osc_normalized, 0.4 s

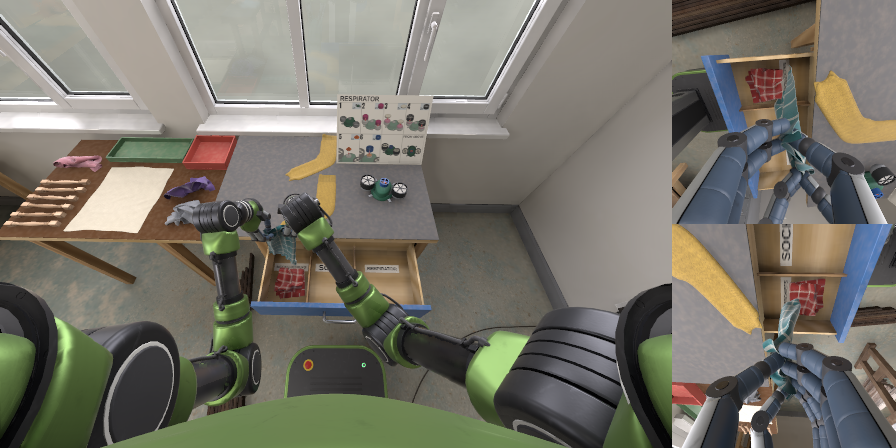R 500 151 949, 6 30 -95, -99 -7 -8, 0, tips 0 -8 144, 12 3 146, -12 4 147. L 488 221 939, 5 -16 -98, 98 -17 8, 0, tips 0 10 144, 12 -2 146, -12 -2 146. Base. Head 0 57. Camera 103 1 1601, 54 0 -84, 0 -100 0

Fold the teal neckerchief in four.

[0.020, -0.004, -0.179, 0.014, 0.022, 0.005, 1.00, 0.000, 0.000, 0.000, 0.000, 0.000, 0.000, 0.000, 0.000, 0.000, 0.015, 0.002, -0.177, 0.023, 0.019, 0.024, 1.00, 0.000, 0.000, 0.000, 0.000, 0.000, 0.000, 0.000, 0.000, 0.000, 0.000, 0.000, 0.000, 0.000, 0.000]
